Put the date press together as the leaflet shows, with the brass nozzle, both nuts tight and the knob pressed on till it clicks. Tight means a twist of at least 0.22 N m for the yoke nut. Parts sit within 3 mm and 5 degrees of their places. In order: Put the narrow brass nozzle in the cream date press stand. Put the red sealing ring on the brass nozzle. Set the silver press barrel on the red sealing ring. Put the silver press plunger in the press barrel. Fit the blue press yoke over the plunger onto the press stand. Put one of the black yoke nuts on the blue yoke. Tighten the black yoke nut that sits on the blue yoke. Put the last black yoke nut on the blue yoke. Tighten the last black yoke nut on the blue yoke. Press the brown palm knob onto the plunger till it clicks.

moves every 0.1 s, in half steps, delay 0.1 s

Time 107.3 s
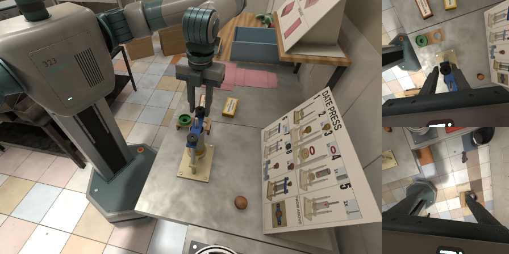C549 R412567258500600500439500421128e328505274 L505616362500600499599500483041e533553443

L499498503500352500500
L499498503500352500500e494476501
L499498503500352500500
L499498503498354501500
L499498503500354500500e493472499
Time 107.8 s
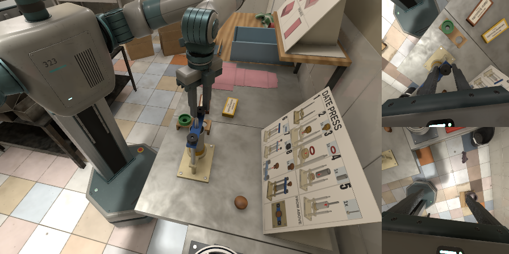C549 R412567258500600500439500421128e328505274 L505616362500600499563500577041e532548443

L499498503500354500500
L499498503500354500500
L499498503500352500500e490470499
L499498503500360500500
L499498503500400500500
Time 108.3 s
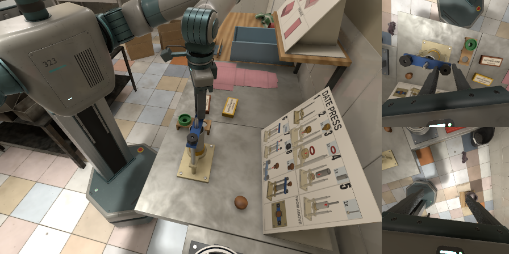C549 R412567258500600500439500421128e328505274 L505616362500600500465500594041e530542443

L498498501500452500482
L498498501500526500500
L499500503500586500500
L499500503500626500500e509526500
L499500503500640500500
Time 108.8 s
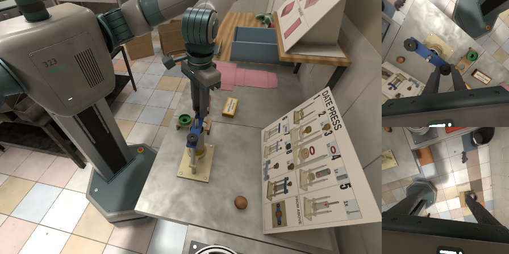C549 R412567258500600500439500421128e328505274 L505616362500600500461500592031e530543443

L499500503500646500500
L499500503500646500500
L498500501500646500500e509526500
L498500501500646500500
L498500501499648498500
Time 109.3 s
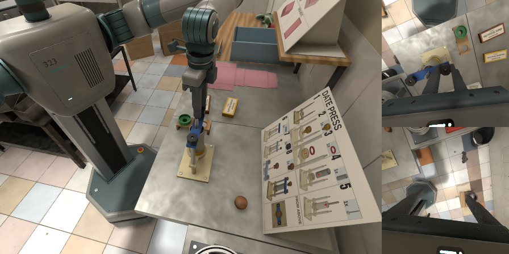C549 R412567258500600500439500421128e328505274 L505616362500600500551500586031e532548443

L498500501499648498500
L498500501499648498500e506524499
L498500501499646498500
L497500499499646498500
L497500499497646499500
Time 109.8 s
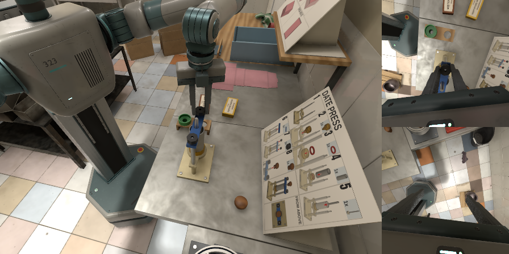C549 R412567258500600500439500421128e328505274 L505616362500600499599500489031e533553443

L497500499497648499500
L496500500497648499500e504524495
L496500500497648499500
L496500500498648501500
L496500500498648501500
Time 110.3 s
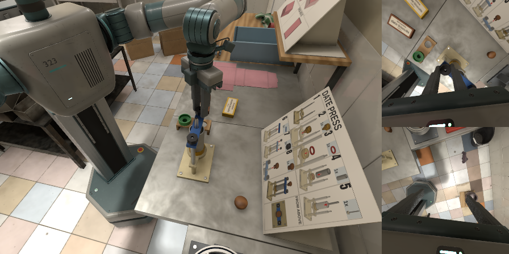C549 R412567258500600500439500421128e328504274 L505616362499600500549500413031e534557442

L496500500498648501500e502522492
L496500502498646501500
L495500503498646501500
L495500503498646501500e503520496
L495500503498648501500
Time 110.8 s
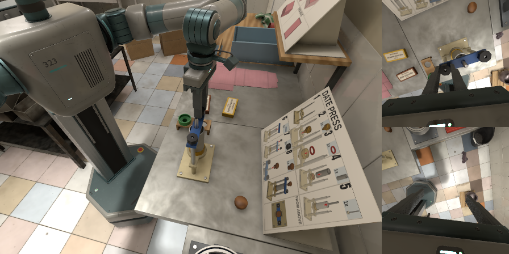C549 R412567258500600500439500421128e328505274 L505616362500600500441500419031e535563440

L495500503500648500500
L496500502500640500500
L497500504500600500500
L497500504498556501500
hold
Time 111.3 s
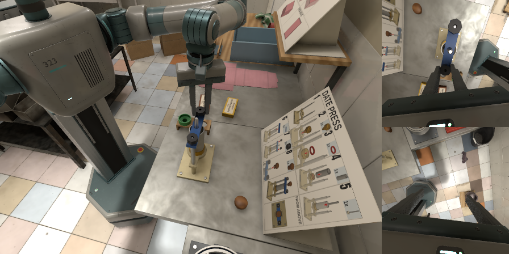C549 R412567258500600500439500421128e328505274 L505616362500600500400500498031e535566439

hold
hold
hold
L497500504500494500515
L497500504500482500510
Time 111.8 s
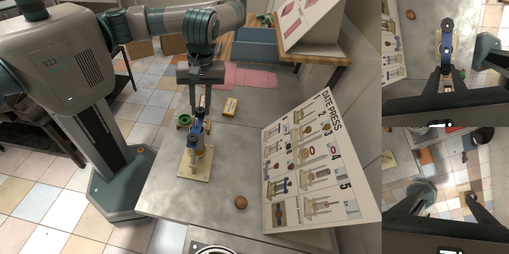C549 R412567258500600500439500421128e328505274 L505616362500600500400500504033e535566439

L497498504500442500500e499488503
L498498501500402500500
L499498503500370500500
L499498503500358500500e498482505
L499498503499354498500
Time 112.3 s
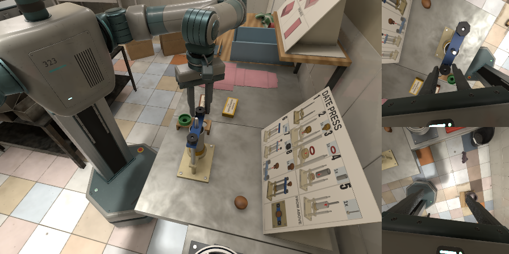C549 R412567258500600500439500421128e328505274 L505617362500600500413500451041e535564440

L499498503499354498500
L499498503500354500500e497480504
L498498501498354501500
L499498503498354501500
L499498503500354500500e496480502
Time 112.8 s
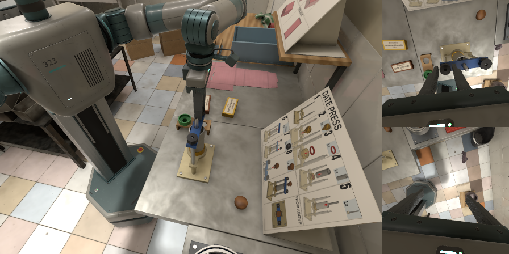C549 R412567258500600500439500421128e328505274 L505617362500600500499500400041e534559441

L499498503500352500500
L498498501500352500500
L498498501500352500500e496474505
L498498501499354498500
L499498503499354498500
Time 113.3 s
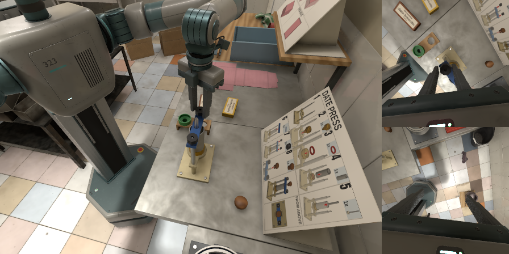C549 R412567258500600500439500421128e328505274 L505617362500600500586501449041e533554442

L499498503500354500500
L499498503500354500500e495478503
L499498503500354500500
L499498503500354500500
L499498503500352500500
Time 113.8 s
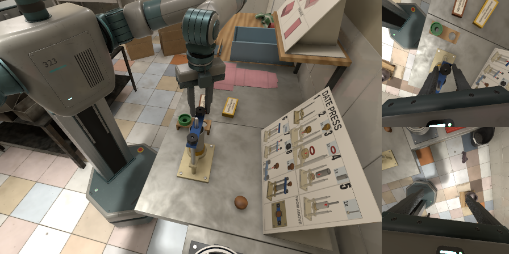C549 R412567258500600500439500421128e328505274 L505617362500600500587500549041e532550442

L499498503500352500500e494476501
L499500503500352500500
L499498503499354498500
L496500502500354500500e490470499
L498498501502354499500
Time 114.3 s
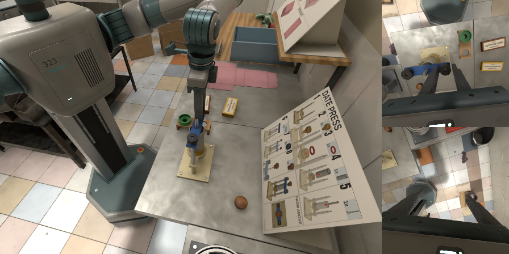C549 R412567258500600500439500421128e328505274 L505617362499600500501500600041e531544443

L498498501500360500500
L499498503500400500500
L499498503500452500482
L499498503500526500500
L499498503500586500500
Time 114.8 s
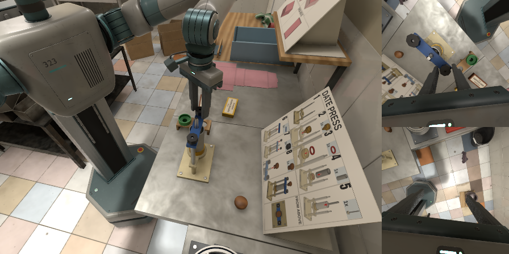C549 R412567258500600500439500421128e328505274 L505617362500600500435500576031e530541443

L497498504500624500500e508522498
L499498503500640500500
L499498503500646500500
L499498503500648500500
L499498503500648500500e509530495
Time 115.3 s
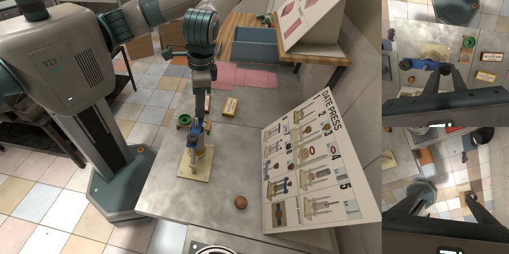C549 R412567258500600500439500421128e328505274 L505617362500600500517500599031e531546443

L499498503500646500500
L498498501500646500500
L498498501500646500500e506524494
L498498501500648500500
L498498501500648500500
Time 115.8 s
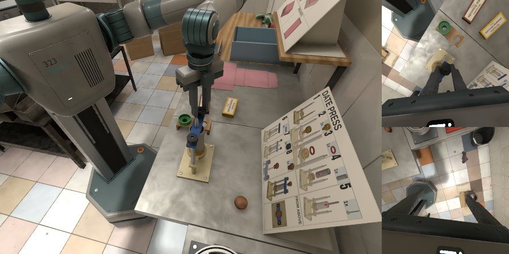C549 R412567258500600500439500421128e328505274 L505617362500600500589500545031e533551442

L498498501500648500500e505522497
L498498501500646500500
L497498499500646500500
L496498500501646502500
L496498500501648502500e504524491
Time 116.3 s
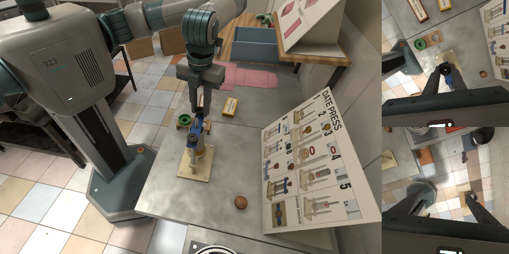C549 R412567258500600500439500421128e328505274 L505617362501600500577500437031e534557442

L496498500501648502500
L496498500501648502500
L496498502501646502500e503522494
L495498503501646502500
L495498503501648502500
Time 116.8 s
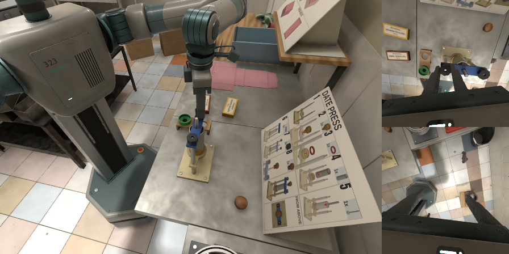C549 R412567258500600500439500421128e328505274 L505617362500600500484500401031e534561441

L495498503500648500500e501520490
L495498503500648500500
L495500503500646500500
L496500505500640500500e501516493
L496498505500600500500
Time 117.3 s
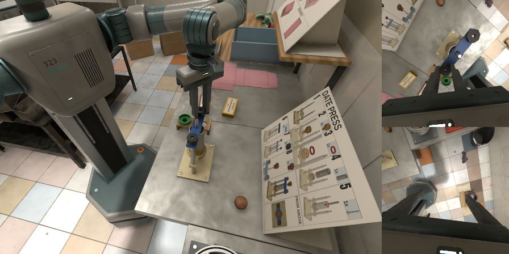C549 R412567258500600500439500421128e328505274 L505617362500600499406500465031e535565440

L496498505500556500500
hold
hold
hold
hold
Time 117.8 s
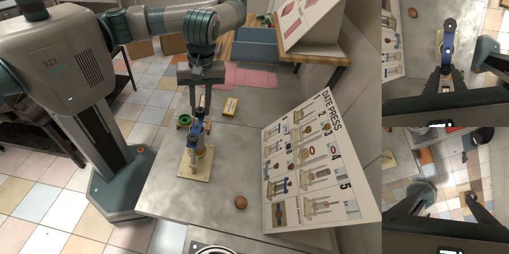C549 R412567258500600500439500421128e328505274 L505617362500600499400500498031e535566440

L499498503
hold
hold
hold
L499498503500500500500
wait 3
L497498504500494500515
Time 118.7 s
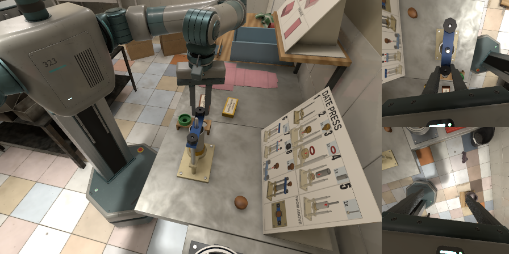C549 R412567258500600500439500421128e328505274 L505617362499600499400499499031e535566440

L497498504500482500510
L497498504500442500500
L497500504500402500500
L497498504500372500500e497484499
L499498503501360502505
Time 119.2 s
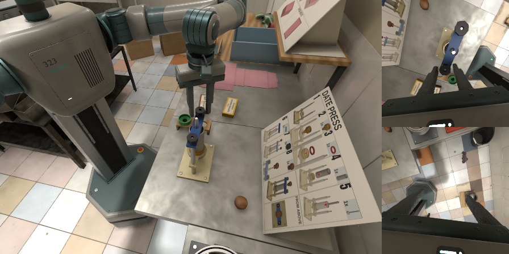C549 R412567258500600500439500421128e328505274 L505617362500600500411500455041e535565440

L499496503501356502500
L499498503501354502500e497480504
L499498503500352500500
L498498501500352500500
L499498503500352500500e496480502
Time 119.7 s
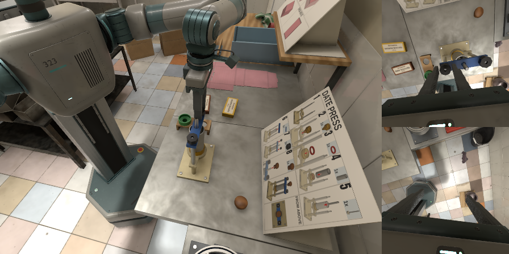C549 R412567258500600500439500421128e328505274 L505617362499600500494500400041e534560441

L498498501501354502500
L499498503500354500500
L499498503500354500500e497478506
L499498503500354500500
L498498501498354501500
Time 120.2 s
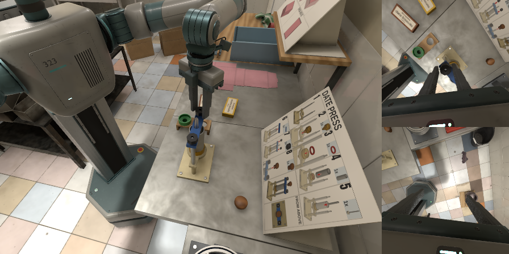C549 R412567258500600500439500421128e328505274 L505617362499600500583500445041e534556442

L498498501500352500500e496476505
L498498501500352500500
L499498503500352500500
L499498503500354500500e495476503
L499498503500354500500
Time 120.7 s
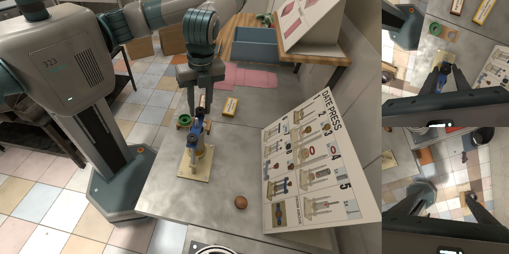C549 R412567258500600500439500421128e328505274 L505617362500600499594501535041e533552443

L499498503500354500500
L498498501500354500500e493472499
L499498503500354500500
L499498503500352500500
L499498503500352500500e491470500
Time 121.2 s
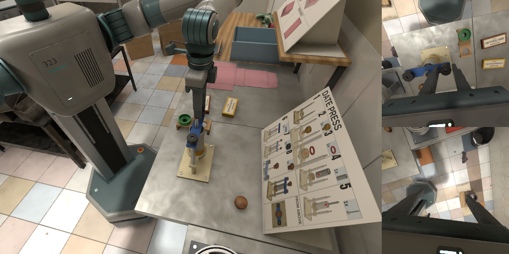C549 R412567258500600500439500421128e328505274 L505617362500600499506501600041e531545443

L499498503501352502500
L499498503501362502500
L499496503500400500500
L499498503500452500482
L499498503500526500500
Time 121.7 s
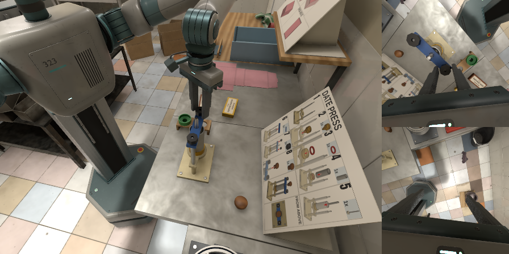C549 R412567258500600500439500421128e328505274 L505617362500600499430500572031e529540443

L497498504500586500500
L499498503500626500500e508524498
L499498503499640498500
L499498503499646498500
L499498503497646499500
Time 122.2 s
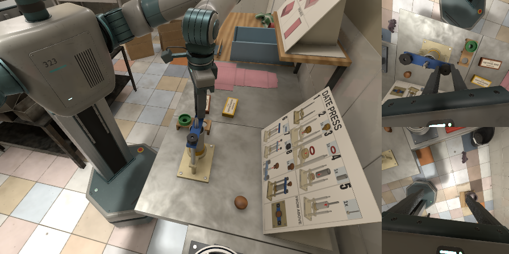C549 R412567258500600500439500421128e328505274 L505617362500600500501500600031e531545443

L499498503498646501500e509530500
L498498501498646501500
L498498501498648501500
L498500501498648501500e507526501
L498500501498648501500
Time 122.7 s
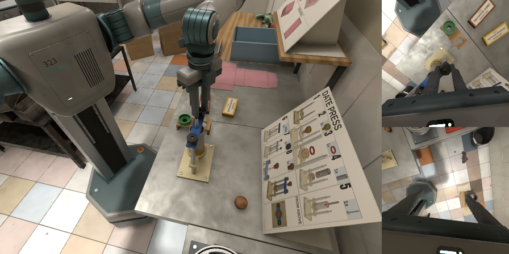C549 R412567258500600500439500421128e328505274 L505617362500600500587500549031e532551443

L498500501498646501500
L498500501498646501500
L497500499498646501500e505526493
L496500500498648501500
L496500500498648501500
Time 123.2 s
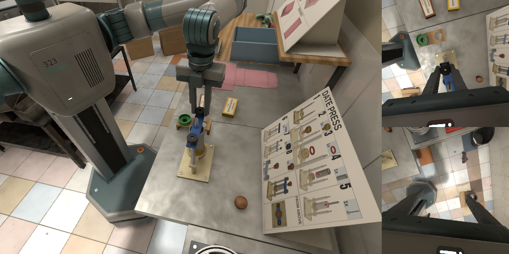C549 R412567258500600500439500421128e328505274 L505617362500600500586500449031e534555442

L496500500498648501500e504524495
L496500500498648501500
L496500500498646501500
L496500502498646501500
L495500503498648501500e502524492
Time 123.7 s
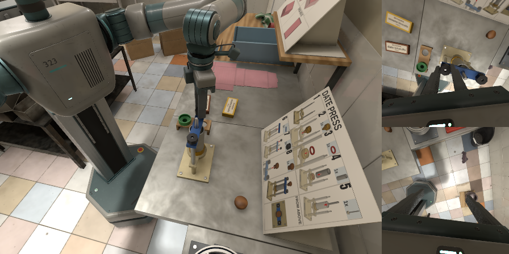C549 R412567258500600500439500421128e328505274 L505617362500600500499500400031e534560441

L495500503498648501500
L495500503498648501500e502518495
L495500503498646501500
L495500503498648501500
L495500503500640500500
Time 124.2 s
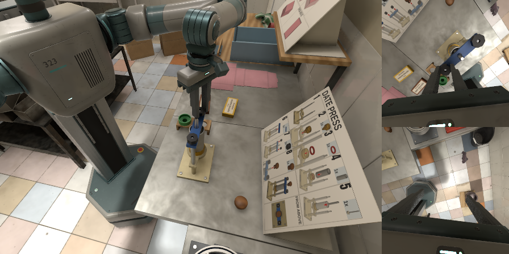C549 R412567258500600500439500421128e328505274 L505617362500600500419500442031e535563440

L496500505500602500500
hold
hold
hold
hold
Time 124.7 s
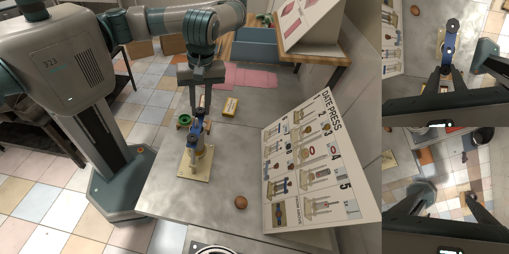C549 R412567258500600500439500421128e328505274 L505617362500600500400500493031e535566440

hold
L499498503
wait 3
L497498504500482500515
L497498504500460500510
L497500504500422500500
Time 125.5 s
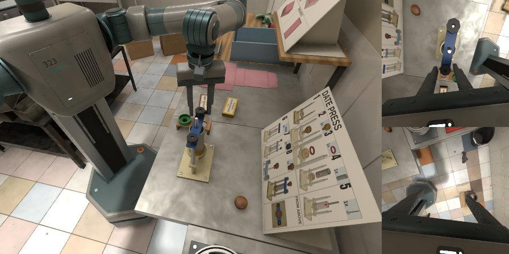C549 R412567258500600500439500421128e328505274 L505617362500600500401500485040e535566440

L497500504500390500500
L499500503500368500500e498480505
L499498503500358500500
L499498503500354500500
L499498503500352500500
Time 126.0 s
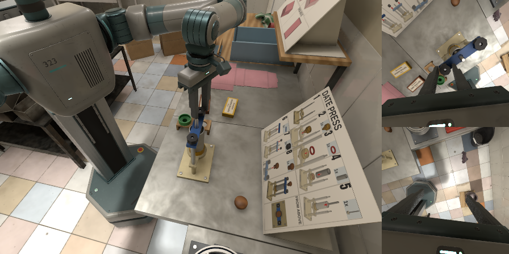C549 R412567258500600500439500421128e328505274 L505617362500600500449500414041e535563440

L499498503498352501500
L498498501498354501500e496482502
L499498503500354500500
L499498503500354500500
L499498503500354500500e496478500
